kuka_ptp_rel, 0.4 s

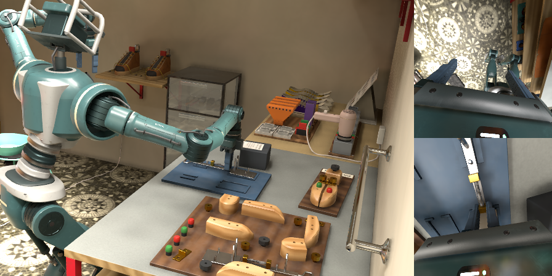R joints 66 50 -59 80 -107 98 -91, 527 -346 38, 0 2 -100, 90 44 0, 16. L joints 0 127 32 117 -43 96 -139, 301 288 316, 0 0 -100, 0 -100 0, 110. Torso joints 311. Base. Camera -756 -1481 728, 68 66 -32, 72 -69 7

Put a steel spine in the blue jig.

R: PTP_REL {A1 -0.32, A2 0.13, A3 -0.34, A4 0.93, A5 -0.96, A6 -0.50, A7 0.73}
R: GRIP(6.5)
L: PTP_REL {A1 0.05, A2 -0.03, A3 -0.01, A4 0.03, A5 0.00, A6 0.02, A7 0.01}
